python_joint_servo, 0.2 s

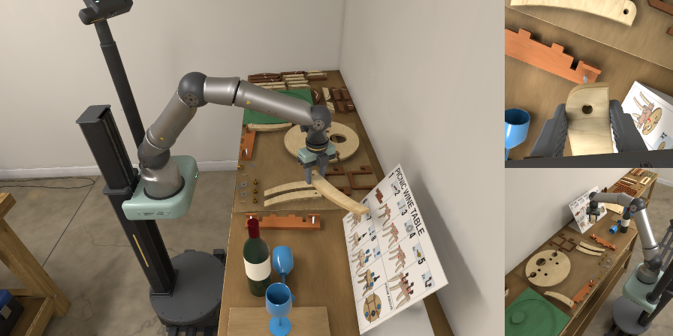R joints 26 35 19 77 -12 70 58, 618 -140 217, 0 0 -100, 90 44 0, 40. Torso joints 539. Base. Camera 501 -976 929, -8 78 -62, 100 4 -8
arm.servo_j([0.450, 0.618, 0.335, 1.336, -0.201, 1.223, 1.016])
arm.gripper.move(0.040)
torso.move(0.539)
base.move(0.000, 0.000, 0.000)

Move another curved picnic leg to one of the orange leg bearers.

arm.servo_j([0.429, 0.658, 0.270, 1.402, -0.188, 1.103, 1.184])
arm.gripper.move(0.001)
